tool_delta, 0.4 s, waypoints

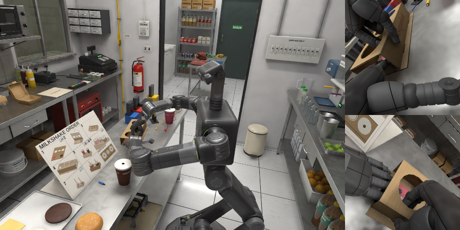R -196 790 1324, 17 98 -2, -98 17 13, 2, tips 15 36 122, 21 52 123, 6 53 124, -10 42 56, -22 42 51. L -209 858 1218, -5 99 13, 31 14 -94, 96, tips 115 7 57, 27 -147 93, 3 -157 97, -18 -147 95, -38 -123 84. Base. Camera 1709, 2 42 91, 100 -4 0

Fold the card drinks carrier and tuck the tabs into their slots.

R499501499500500500528t500487501i501518502m500517501r500497505l500498503 L500503506495500500500t500501500i499504505m502514516r503508509l500499500 B500500500
